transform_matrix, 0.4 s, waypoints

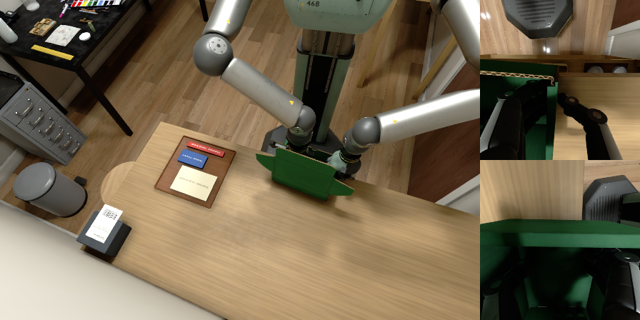R 437 -15 840, -1 0 -100, -100 6 1, 78, tips 0 -49 145, 23 46 146, 0 46 146, -23 45 146. L 442 142 854, 1 -1 -100, 16 99 -1, 7, tips 0 3 143, 23 -21 145, 0 -21 145, -23 -21 146. Base. Camera 914 13 1774, -43 -22 -88, -29 95 -9
right matrix: -0.063 -0.998 -0.011 0.437 -0.998 0.063 -0.001 -0.015 0.002 0.011 -1.000 0.840; gripper: 0.078; thumb: 0.000 -0.049 0.145; index: 0.023 0.046 0.146; middle: 0.000 0.046 0.146; ring: -0.023 0.045 0.146
left matrix: -0.987 0.162 0.005 0.442 0.162 0.987 -0.007 0.142 -0.006 -0.006 -1.000 0.854; gripper: 0.007; thumb: 0.000 0.003 0.143; index: 0.023 -0.021 0.145; middle: 0.000 -0.021 0.145; ring: -0.023 -0.021 0.146
base: 0.000 0.000 0.000

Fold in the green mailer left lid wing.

right matrix: -0.059 -0.998 0.000 0.435 -0.998 0.059 -0.016 -0.017 0.016 -0.001 -1.000 0.831; gripper: 0.076; index: 0.023 0.047 0.147; middle: 0.000 0.046 0.147; ring: -0.023 0.046 0.147
left matrix: -0.987 0.162 0.008 0.441 0.162 0.987 -0.009 0.144 -0.010 -0.008 -1.000 0.898; gripper: 0.029; thumb: 0.000 0.020 0.143; index: 0.023 -0.033 0.145; middle: 0.000 -0.033 0.146; ring: -0.023 -0.033 0.146
